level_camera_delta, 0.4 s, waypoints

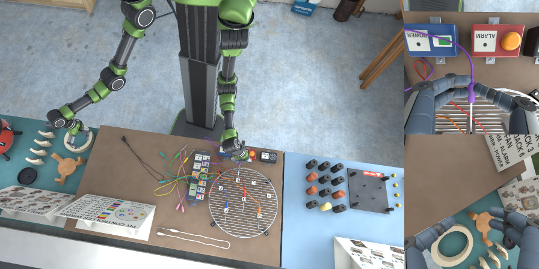R -697 1373 562, 2 90 -43, -50 -37 -79, 55, tips 0 -36 134, 12 36 135, -12 36 135. L 218 1466 485, 1 100 3, 97 0 -24, 4, tips 0 11 126, 12 -10 130, -12 -10 130. Base. Camera 2389, 0 91 41, 100 0 0

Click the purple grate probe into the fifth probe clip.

R500500500500500500501t500500500i500500500m500500500 L498502493500500500496t500492495i500509495m500510495 B500500500
